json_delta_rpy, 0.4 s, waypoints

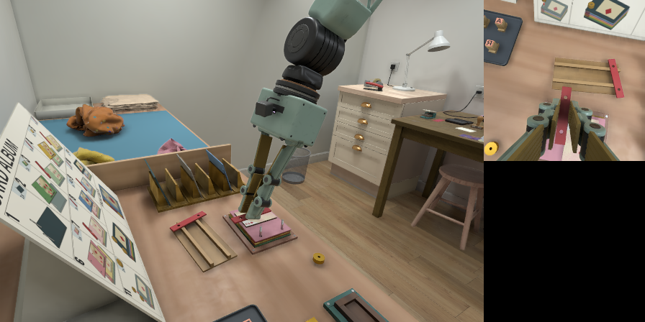R 654 -602 891, 36 1 -93, 7 -100 2, 16. Base. Camera 927 -168 1218, -45 -80 -40, -88 48 3

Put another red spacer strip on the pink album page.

{"arm": {"position": {"x": -38.2, "y": 24.3, "z": -5.5}, "rotation": {"roll": 0.7, "pitch": 1.2, "yaw": -4.0}, "grip": 0.08}, "base": {"forward": 0.0, "left": -0.4, "turn_left": 0.0}}
